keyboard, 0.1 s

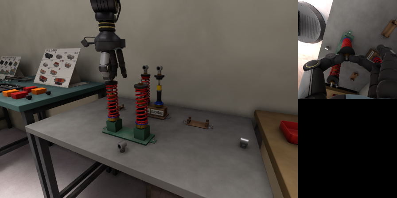R -153 107 617, 0 100 0, 9 0 100, 11, tips 0 -20 158, 30 95 176, 0 14 160, -30 105 172. Camera 343, 0 30 95, 100 0 0

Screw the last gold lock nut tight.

> e10 x11
